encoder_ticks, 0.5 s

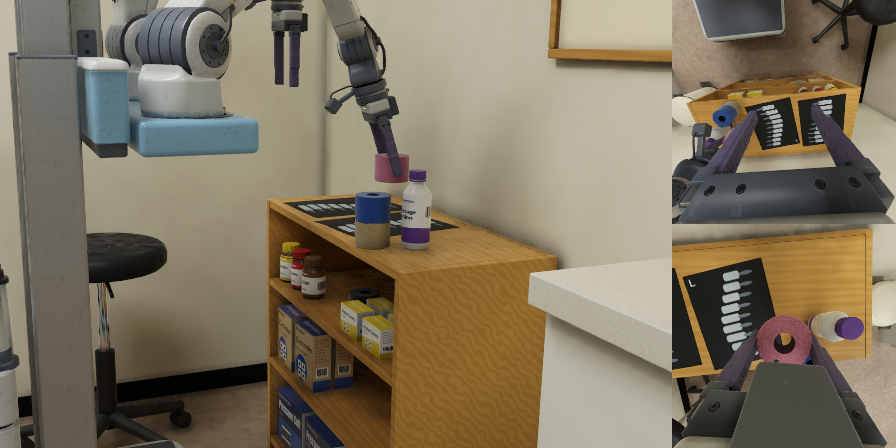R joints -34 46 95 -26 29 66, 742 64 344, 30 -6 -95, -19 -98 0, 67. L joints 11 4 124 0 52 -10, 584 242 507, 0 0 -100, 0 100 0, 80. Torso joints 655. Camera 3 -1406 580, 38 90 -21, 92 -39 1
1661,2567,3134,1752,2376,2804,67,2168,2092,3459,2047,2641,1929,80,655

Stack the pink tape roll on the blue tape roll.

1667,2469,3360,1589,2268,2991,57,2168,2092,3459,2047,2640,1929,80,655
